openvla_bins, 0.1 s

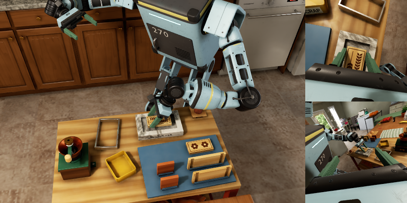R -304 -324 1353, 77 57 -28, -63 64 -45, 110. L -4 83 1357, -48 67 56, -15 -70 70, 57. Base. Camera 1081, 0 -70 -71

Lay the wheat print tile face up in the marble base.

128 128 128 128 128 128 255 128 130 130 128 128 128 109 128 128 128
